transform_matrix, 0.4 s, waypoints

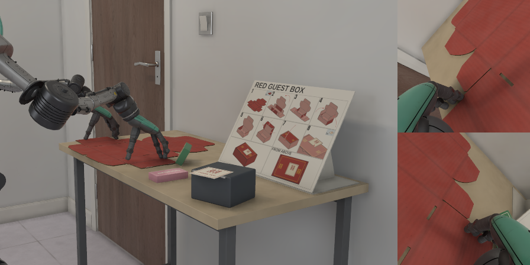R 565 -209 770, -8 -11 -99, 99 -9 -7, 96, tips 15 -12 123, 21 106 124, 3 111 124, -11 104 122, -28 104 102. L 593 174 767, -6 10 -99, -99 9 7, 96, tips 15 12 123, 21 -106 124, 4 -109 125, -13 -107 122, -28 -104 102. Base. Camera -251 -1623 1146, 58 80 -18, 81 -59 1
right matrix: 0.077 0.994 -0.083 0.565 0.990 -0.086 -0.108 -0.209 -0.115 -0.074 -0.991 0.770; gripper: 0.096; thumb: 0.015 -0.012 0.123; index: 0.021 0.106 0.124; middle: 0.003 0.111 0.124; ring: -0.011 0.104 0.122; little: -0.028 0.104 0.102
left matrix: -0.100 -0.993 -0.064 0.593 -0.991 0.094 0.098 0.174 -0.091 0.074 -0.993 0.767; gripper: 0.096; thumb: 0.015 0.012 0.123; index: 0.021 -0.106 0.124; middle: 0.004 -0.109 0.125; ring: -0.013 -0.107 0.122; little: -0.028 -0.104 0.102
base: 0.000 0.000 0.000

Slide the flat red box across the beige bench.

right matrix: 0.010 0.994 -0.109 0.512 0.994 -0.022 -0.108 -0.196 -0.110 -0.107 -0.988 0.766; middle: 0.004 0.103 0.126; ring: -0.012 0.107 0.121
left matrix: -0.040 -0.995 -0.092 0.518 -0.995 0.032 0.090 0.189 -0.087 0.095 -0.992 0.765; middle: 0.004 -0.103 0.126
